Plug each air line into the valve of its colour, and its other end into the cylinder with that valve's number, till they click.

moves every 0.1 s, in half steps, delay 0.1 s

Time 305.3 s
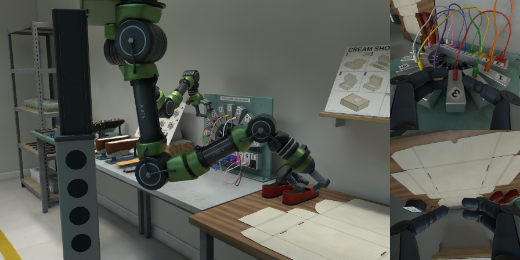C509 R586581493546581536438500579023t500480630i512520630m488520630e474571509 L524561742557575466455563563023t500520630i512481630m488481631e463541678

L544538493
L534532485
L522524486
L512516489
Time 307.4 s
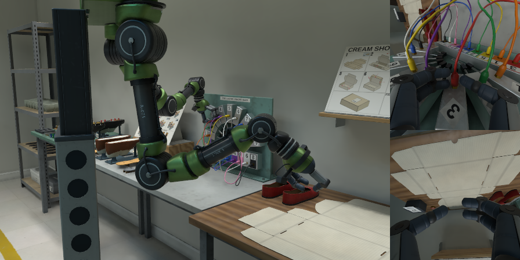C509 R586581492546581536438500579023t500480630i512520630m488520630e474571509 L532568741558572462456567560013t500515630i512485630m488486631e466539679

L501498502t500495500m500505500
L504498502t500495496i500503498m500504497
L508498504t500484488i500511493m500512492
L510498507t500477478i500519487m500519486
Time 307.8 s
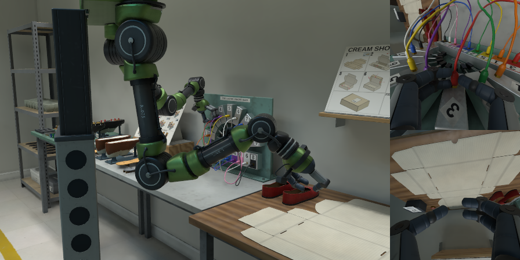C509 R586581492546581536438500579023t500480630i512520630m488520630e474571509 L532568741558572462456567560008t500513630i512487631m488488632e467539679

L511498509t500476477i500521486m500521485
L511498509t500477479m500522485
L510496510t500478482i500522486
Lt500479484
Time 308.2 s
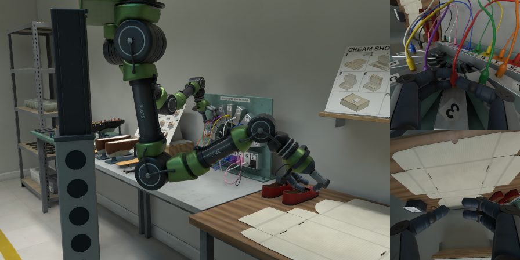C509 R586581492546581536438500579023t500480630i512520630m488520630e474571509 L532569741558572462456567560005t500509625i512487630m488488630e467538679

L509496509t500479482
L504496505
L498496501
L497496500
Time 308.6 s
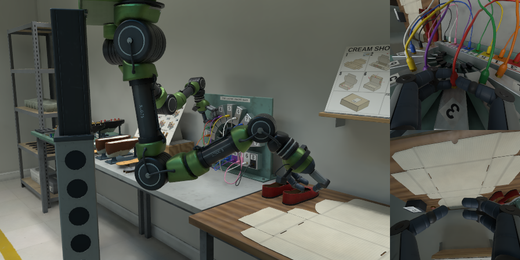C509 R586581492546581536438500579023t500480630i512520630m488520630e474571509 L532569741558572462456567560005t500509625i512487630m488488630e467538679

hold
hold
hold
hold
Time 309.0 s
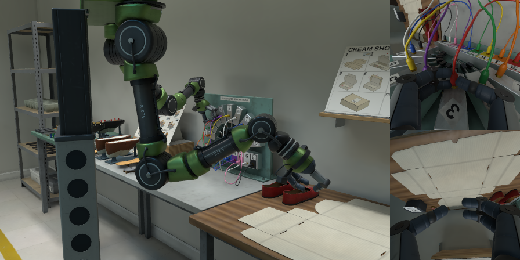C509 R586581492546581536438500579023t500480630i512520630m488520630e474571509 L532569741558572462456567560005t500509625i512487630m488488631e467539679

Lt500488492i500512494m500512493
L498494501t500500499i500501500m500501500
Lt500501500i500499500m500499500
L497494502t500502500i500498500m500497500
L496494501t500503499i500497499m500496499
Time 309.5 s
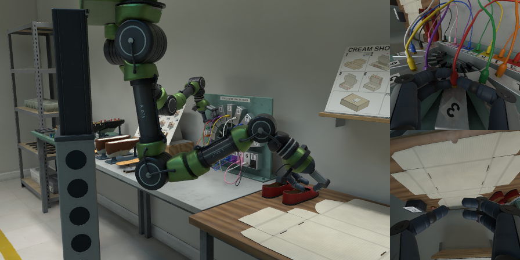C509 R586581492546581536438500579023t500480630i512520630m488520630e474571509 L532568742558572463456567560008t500511626i512485631m488487631e467539679

L496492501t500506501i500496500m500494500
L489484505t500506502i500496500m500495500
L481474511t500505503
L462460512503500498500t500504503
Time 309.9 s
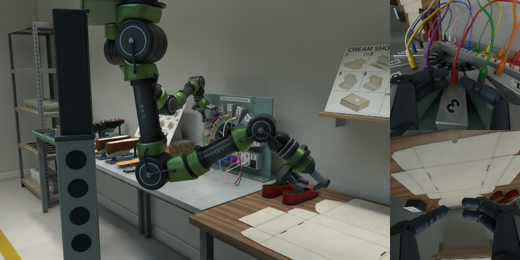C509 R586581493546581536438500579023t500480630i512520630m488520630e474571509 L531567743558572463456567560018t500517627i512481630m488482631e467538680

L444452508505500496500
L416454496509500491500
L396464482512502489500
L379488466514502485500
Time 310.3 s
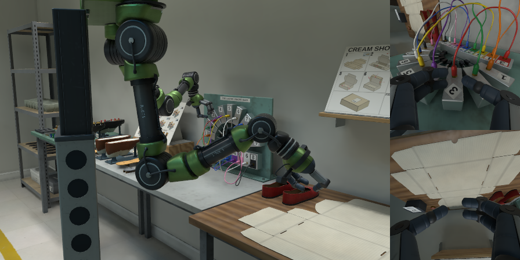C509 R586581493546581536438500579023t500480630i512520630m488520630e474571509 L520560744561572466458566562022t500520629i512480630m488481631e460542679

L377510456512502486500
L381536450509500491500
L387554449
L396572452497500502500
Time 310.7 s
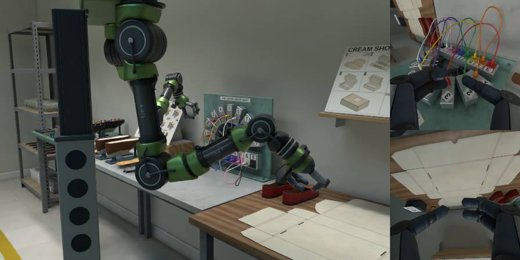C509 R586581492546581536438500579023t500480630i512520630m488520630e474571509 L503562738565570469462564566022t500520629i512480630m488481631e451551672

L410584457491500509500
L429590463488500511500
L449592467485500513500
L469580473487500512500
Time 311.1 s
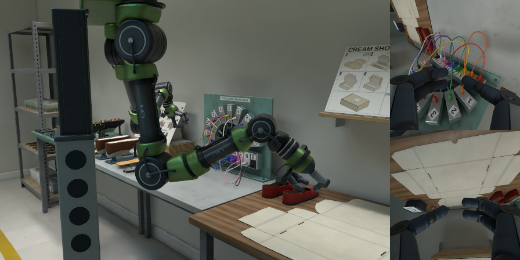C509 R586581492546581536438500579023t500480630i512520630m488520630e474571509 L489576731562571467459566563022t500520629i512480630m488481631e444558663

L480564480490500510500
L489538488495500506500
hold
hold
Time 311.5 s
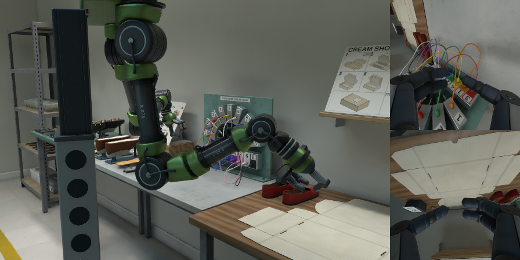C509 R586581492546581536438500579023t500480630i512520630m488520630e474571509 L486586729559572463456567560022t500520629i512480630m488481631e442560659

hold
hold
hold
hold
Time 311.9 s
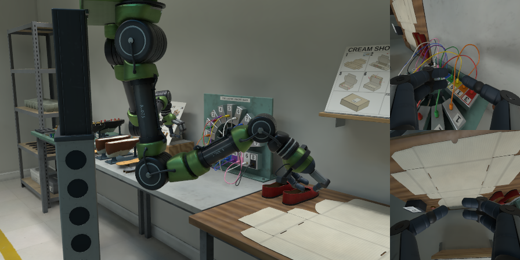C509 R586581492546581536438500579023t500480630i512520630m488520630e474571509 L486586728558572463456567560022t500520629i512480630m488481631e442561659

hold
hold
hold
hold
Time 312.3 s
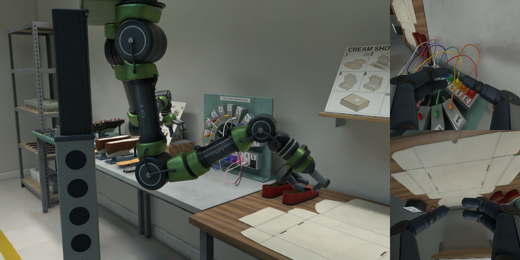C509 R586581492546581536438500579023t500480630i512520630m488520630e474571509 L486586728558572463455567560022t500520629i512480630m488481631e442561659

done
